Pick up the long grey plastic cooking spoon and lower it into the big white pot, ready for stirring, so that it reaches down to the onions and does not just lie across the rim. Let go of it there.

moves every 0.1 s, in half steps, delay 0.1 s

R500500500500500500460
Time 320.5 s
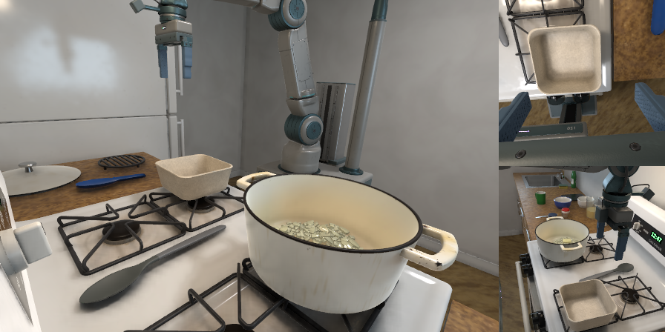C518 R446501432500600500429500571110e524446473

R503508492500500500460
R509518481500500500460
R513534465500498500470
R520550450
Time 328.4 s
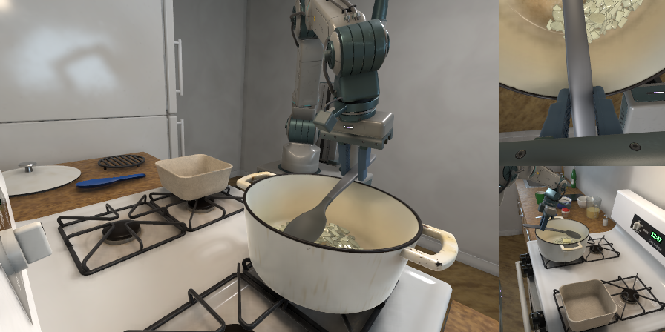C518 R551545368526593526429500571023e537457436

R496536496509500489500
R498528498507500493500
R498518500
R500510502
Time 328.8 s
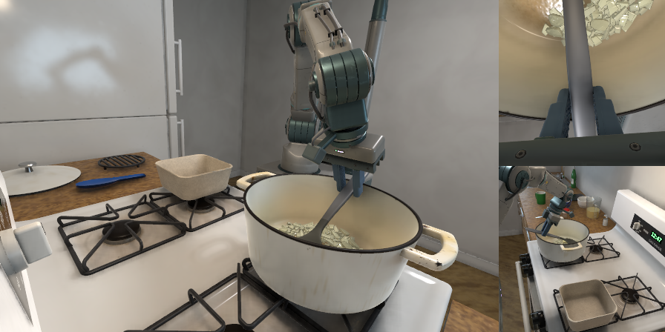C518 R550552367533589533429500571023e532463429

R500504502500500498500
hold
hold
R500500500
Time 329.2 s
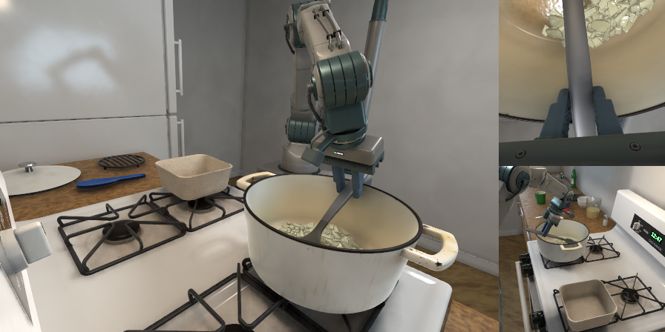C518 R550552367533589532429501571023e532464428

hold
hold
hold
R500500500500500500527
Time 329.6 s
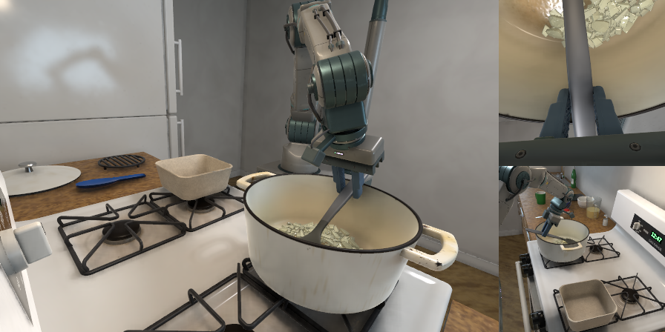C518 R550552367533589532429501571023e532464428

hold
hold
hold
hold
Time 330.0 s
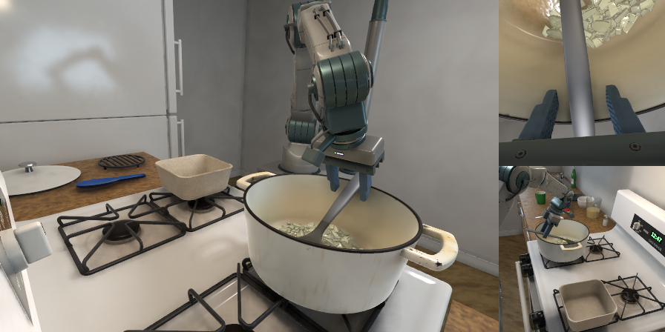C518 R550552367533589532429500571050e532464428

R500486502
R500466500
R498440502
R496418504502500500500
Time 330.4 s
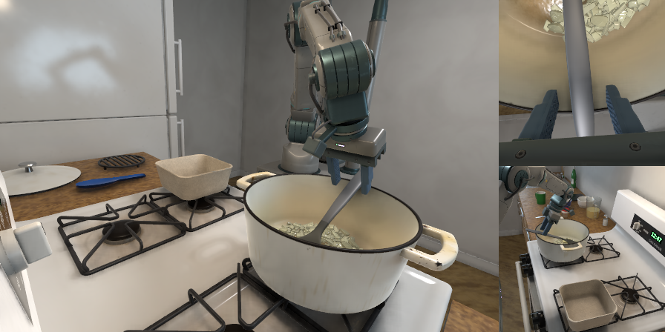C518 R550547367533589532429501571050e533463429

R497406516
R501406532
R503418542
R503436540
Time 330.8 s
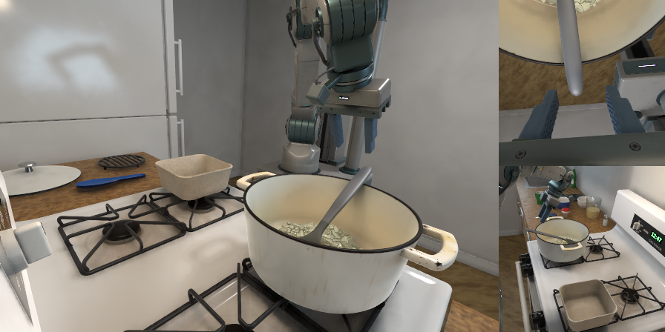C518 R550527372533589533429500571050e535457437

R502462526
R501484510
hold
hold
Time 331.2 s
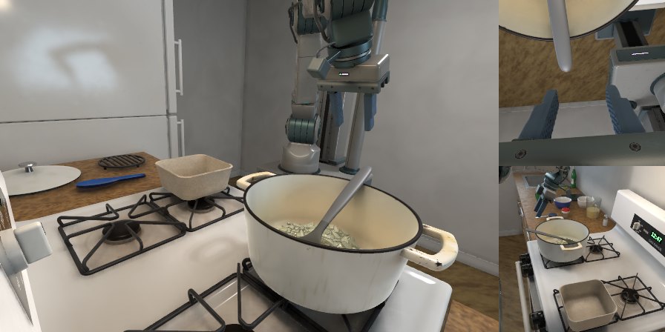C518 R550520376533588533429500571050e536453444

hold
hold
hold
hold
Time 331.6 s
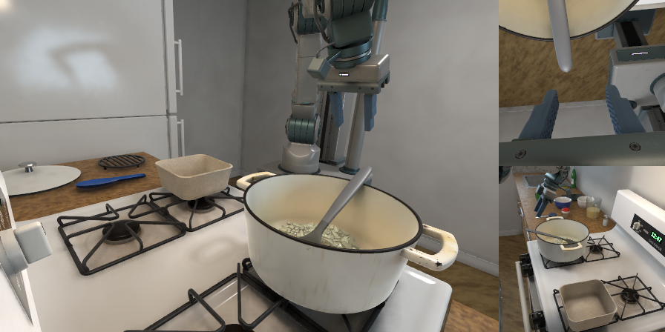C518 R550520376533588533429500571050e536453443

hold
hold
hold
R500500500
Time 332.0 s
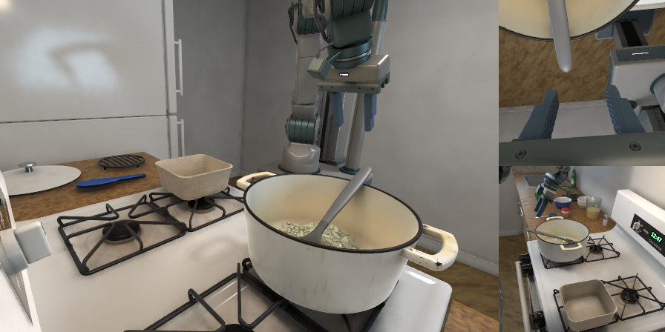C518 R550520376533588533429500571050e536453443

done
